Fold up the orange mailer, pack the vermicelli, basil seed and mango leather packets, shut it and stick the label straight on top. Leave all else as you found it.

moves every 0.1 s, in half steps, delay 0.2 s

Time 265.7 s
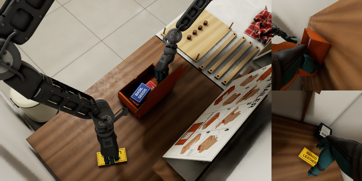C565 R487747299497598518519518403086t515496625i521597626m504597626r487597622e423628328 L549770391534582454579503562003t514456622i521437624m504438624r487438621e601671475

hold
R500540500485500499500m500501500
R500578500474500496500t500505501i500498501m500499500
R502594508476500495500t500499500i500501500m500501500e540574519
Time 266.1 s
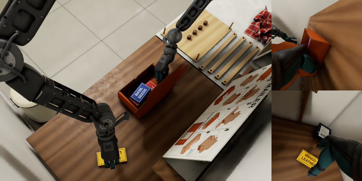C565 R486749298497599514518514403086t515496625i521597626m504598626r487597622e424630328 L548770391534582454578503562003t514456622i521437624m504438624r487438621e601670475

R501584504481502496500t500505500i500498500m500499499e540564519
R502572500t500509501i499495500m500498500e539556517
R499562504496500499500t500514501i499493501m500496500e533544517
R498536500t500496499i500502499m499500500
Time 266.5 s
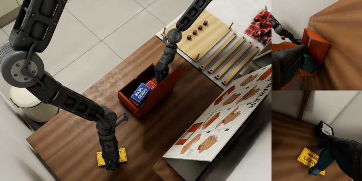C565 R487768298499600501518501402076t515504625i521593626m504596625r487597622e432644332 L549770391534582454579503562003t514456622i521437624m504438624r487438621e601671475

Rm500501500 Lt504467480m500510495
hold
R500500500t500502500i500496500m500495500r500495500
Rt500505500i500494500m500495500
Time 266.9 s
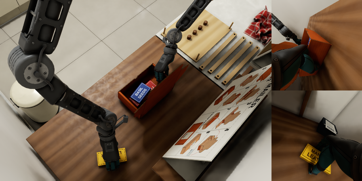C565 R487771298500600500518500402082t515499624i521596625m504596626r487597622e435647333 L548770391534582454579503562003t513456622i521437624m504438624r487438621e601671475

Ri500494500r500495500
Rt500504500i500495500m500495500r500495500
Rt500504500i500494500m500495500r500495500
Rt500504500i500494500m500495500r500495500
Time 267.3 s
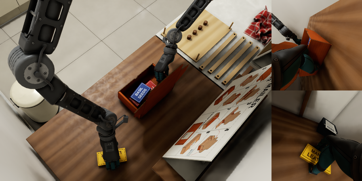C565 R487771298500600500518500402071t515504624i521589625m504591626r487591622e435647333 L548770391534582454578503562003t513456622i521437624m504438624r487438621e601671475

Rt500504500i500495500m500495500r500495500
Rt500504500i500495500m500495500r500495500
Rt500504500i500495500m500495500r500495500
Rt500504500i500495500m500495500r500495500
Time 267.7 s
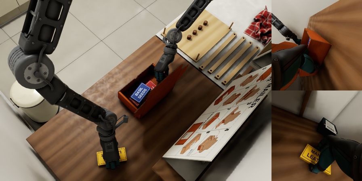C565 R487771298500600500518500402060t515509624i521583625m504584626r487585622e435647333 L548770391534582454579503562003t513456622i521437624m504438624r487438621e601671475

Rt500504500i500500501m500495500r500495500
Rt500501500i500499500m500499500r500494500
Rt500507500i500497500r500499500
Rt500513499i500493499m500498499r500499500
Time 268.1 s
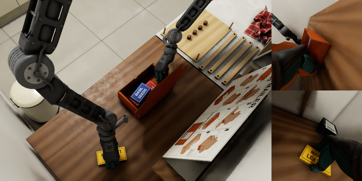C565 R487771298500600500518500402056t515510625i521581626m504580626r487580622e435647333 L548770391534582454579503562003t513456622i521437624m504438624r487438621e601671475

Rt500516498i500492499m500496499r500499500
hold
Rt500515498i500491499m500494499
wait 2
R502456500513500503500
R506416507524498505500
